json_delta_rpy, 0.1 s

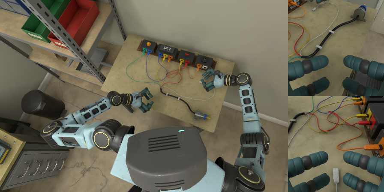R 541 -55 44, 1 86 -51, 100 -1 0, 18, tips 19 -17 109, 19 17 109, -19 17 109, -19 -17 109. L 317 171 83, 35 -74 -57, -90 -43 0, 18, tips 19 17 109, 19 -17 109, -19 -17 109, -19 17 109. Base. Camera 94 19 983, 25 22 -94, 34 -93 -13

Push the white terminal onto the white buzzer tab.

{"right": {"position": {"x": 0.0, "y": -0.6, "z": -1.7}}}
